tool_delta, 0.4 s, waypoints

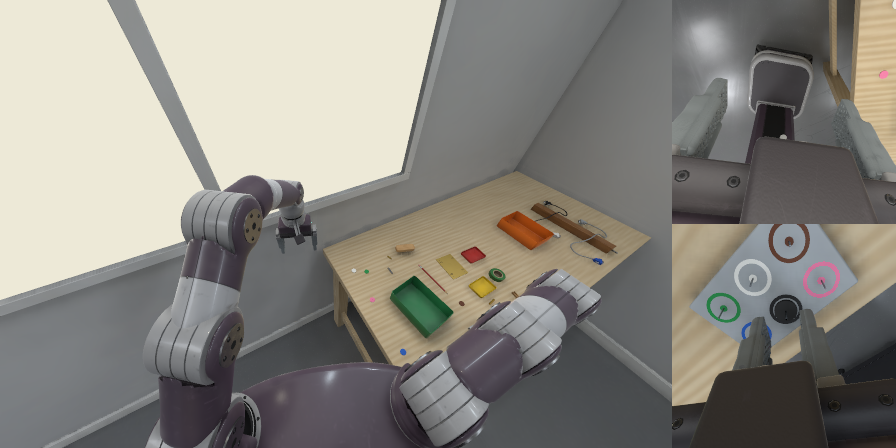R 595 856 293, 0 100 -1, 99 0 -12, 28. L -125 584 475, 0 100 0, 99 0 13, 94. Base. Camera 907, 0 71 71, 100 0 0

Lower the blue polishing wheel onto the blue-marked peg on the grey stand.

R481429452500500499500 L499499500500500500500 B500500500
